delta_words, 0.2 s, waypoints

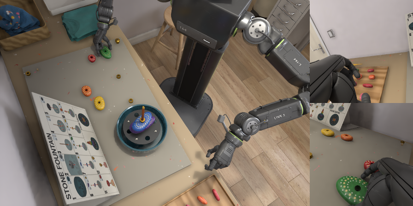R -193 1040 868, 33 86 -38, -74 0 -67, 39, tips 13 4 104, 13 76 106, 5 37 62, -8 34 56, -18 33 50. L 249 875 237, -50 86 -14, 30 32 90, 20, tips 14 -17 91, 14 -62 91, 5 -36 62, -8 -34 55, -18 -33 50. Base. Camera 1068, 6 88 48, 100 -7 0

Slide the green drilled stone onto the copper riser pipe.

R right 1 down 2 near 1 tipaway 1 close 23t501516499i501484499m500500498r500500498l501500500 L right 1 near 1 tipaway 0 open 1t500500500i500501500m500500499r500500500l501500499 B500500500
